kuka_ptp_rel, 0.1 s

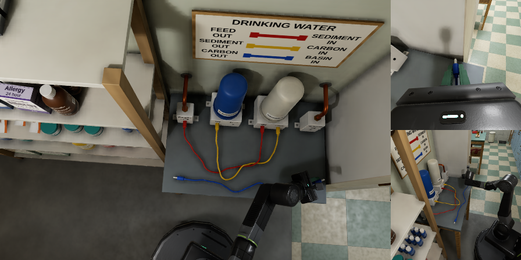R joints 2 21 85 -50 42 71, 641 -180 74, 57 -54 -62, -69 -72 0, 14. Torso joints 175. Base. Camera 339 200 1295, 20 11 -97, 48 -87 0

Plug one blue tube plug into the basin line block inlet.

PTP_REL {A1 0.40, A2 -0.04, A3 -1.23, A4 4.01, A5 -2.27, A6 -6.40}
GRIP(0.2)
